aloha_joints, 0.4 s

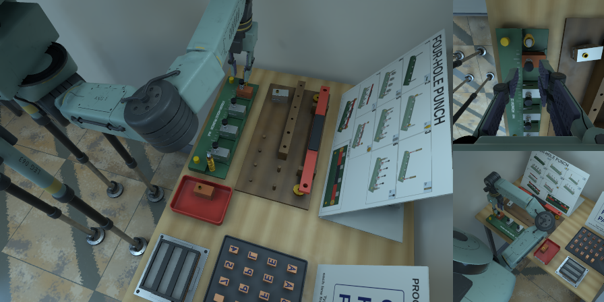R joints 26 108 -81 108 -70 93 2, 619 239 115, 0 0 -100, 99 -13 0, 30. Torso joints 594. Base. Camera 729 -376 687, -15 50 -85, 98 18 -7
[0.447, 1.889, -1.410, 1.879, -1.221, 1.618, 0.032, 0.25, 0.594, 0.000, 0.000, 0.000]

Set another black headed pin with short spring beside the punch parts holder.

[0.446, 1.848, -1.473, 1.915, -1.280, 1.564, 0.055, 0.25, 0.594, 0.000, 0.000, 0.000]
